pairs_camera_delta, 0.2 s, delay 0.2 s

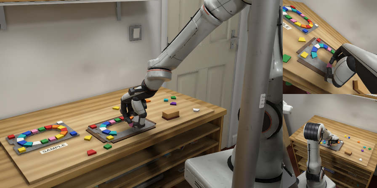R -33 131 1189, 1 94 34, -62 -26 74, 6, tips 24 47 154, 25 85 156, 9 64 89, -14 61 80, -31 59 72. Base. Camera 550, -1 -94 -33

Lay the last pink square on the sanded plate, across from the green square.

position x=+0 y=+3 z=+0 rotation rx=-0.3 ry=-0.5 rz=-0.1 grip=-6 thumb thumb_x=+0 thumb_y=+6 thumb_z=-3 index index_x=+1 index_y=-6 index_z=-3 middle middle_x=+0 middle_y=+0 middle_z=+0 ring ring_x=+0 ring_y=+0 ring_z=+0 little little_x=+1 little_y=+0 little_z=+0 | base forward=+0 left=+0 turn_left=+0.0
